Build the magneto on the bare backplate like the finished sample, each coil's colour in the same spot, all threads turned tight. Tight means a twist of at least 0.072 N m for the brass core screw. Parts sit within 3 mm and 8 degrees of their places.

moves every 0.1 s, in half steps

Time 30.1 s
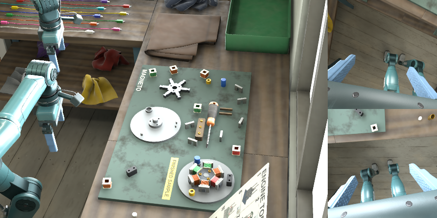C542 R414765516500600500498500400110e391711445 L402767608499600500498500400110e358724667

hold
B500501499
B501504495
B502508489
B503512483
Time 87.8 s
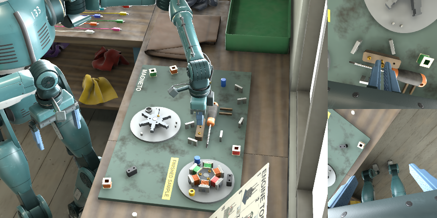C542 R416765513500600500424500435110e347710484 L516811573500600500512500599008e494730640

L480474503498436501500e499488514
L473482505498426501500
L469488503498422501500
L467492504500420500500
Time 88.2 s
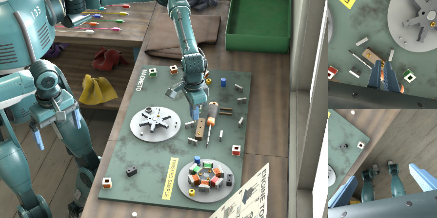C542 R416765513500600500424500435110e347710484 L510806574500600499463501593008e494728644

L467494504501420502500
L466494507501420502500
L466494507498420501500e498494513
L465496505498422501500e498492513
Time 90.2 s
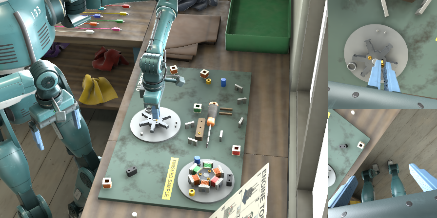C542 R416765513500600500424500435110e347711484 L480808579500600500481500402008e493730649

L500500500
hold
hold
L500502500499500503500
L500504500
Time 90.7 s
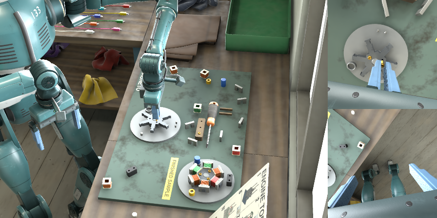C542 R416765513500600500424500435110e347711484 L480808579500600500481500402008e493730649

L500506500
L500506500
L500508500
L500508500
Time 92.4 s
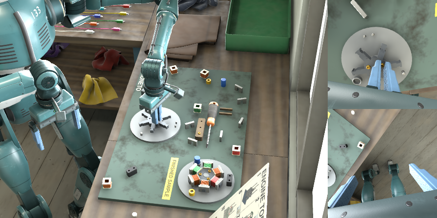C542 R416765513500600500424500435110e347711484 L480813579499600500434499425008e493732648

L497500499500618500500
L497500499500620500500
L497500499500620500500
L497500499500620500500
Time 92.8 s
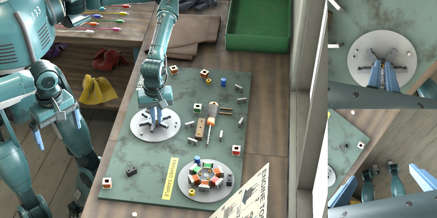C542 R416765513500600500424500435110e347711484 L480813579499600501400499500008e494731647

L498500501500620500500e502488492
L498500501500622500500
L498500501502620499500
L498500501502620499500
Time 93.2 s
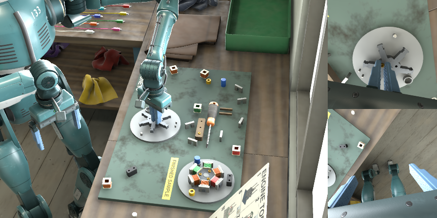C542 R416765513500600500424500435110e347710484 L480813579500600502435499576008e494729645

L498500501500620500500
L498500501500620500500e501492497
L498500501500620500500
L498500501501620502500
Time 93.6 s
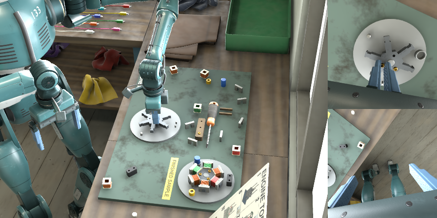C542 R416765513500600500424500435110e347711484 L480813579501600501516499599008e494728645

L498500501501620502500
L499500503500620500500e501488497
L499500503500620500500
L499500503500618500500
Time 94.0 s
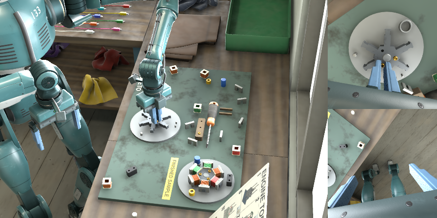C542 R416765513500600500424500435110e347711484 L480813579501600500585499552008e494726645

L498500501501608502500
L498500501502590499500
L498500501502554499500
hold
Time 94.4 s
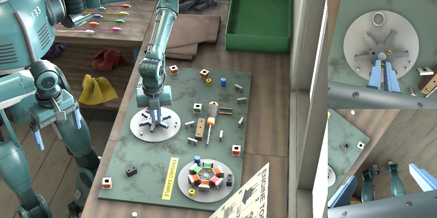C542 R416765513500600500424500435110e347711484 L480813579501600500600499502008e494726645

hold
L498500501501500502500
hold
hold
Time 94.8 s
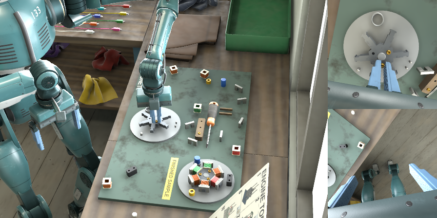C542 R416765513500600500424500435110e347711484 L480813579501600500600499501008e494726645

L498500501500498500510
L498500501500498500508
hold
hold
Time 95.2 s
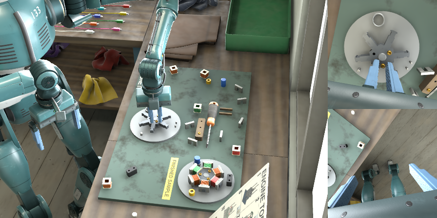C542 R416765513500600500424500435110e347711484 L479813579501600500600499502016e494726645

L502500499500494500500
L502500499501464502500
L502500499499430503500e500500500
L502500499499400503500
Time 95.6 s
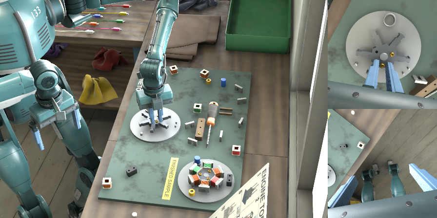C542 R416765513500600500424500435110e347711484 L480813579500600500594500535016e494726645

L502500499500384500500
L500500500500378500500e499508498
L500500500500378500500
L500500500500376500500
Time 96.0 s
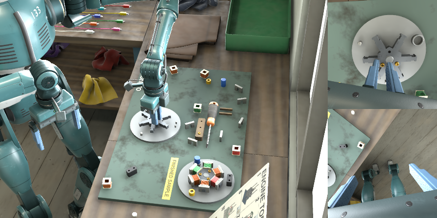C542 R416765513500600500424500435110e347711484 L480813579500600500534500594016e494727645

L500500500500376500500e500502500
L500500500500376500500
L499500498500376500500
L498502501500376500500
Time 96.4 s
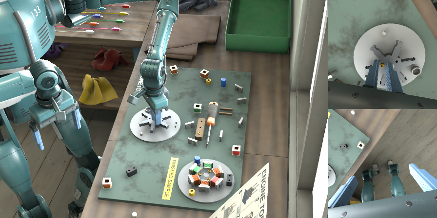C542 R416765513500600500424500435110e347710484 L480813579500600501448499586016e494729646

L500500500500376500500e499506503
L500500500500376500500
L500498500500376500500
L500500500500376500500e499506503
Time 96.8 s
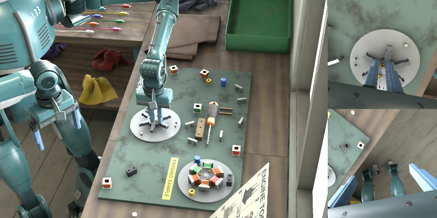C542 R416765513500600500424500435110e347710484 L480813579500600501401500514016e494730647

L500500500500376500500
L500500500500376500500e500500500
L500500500500376500500
L500500500500376500500
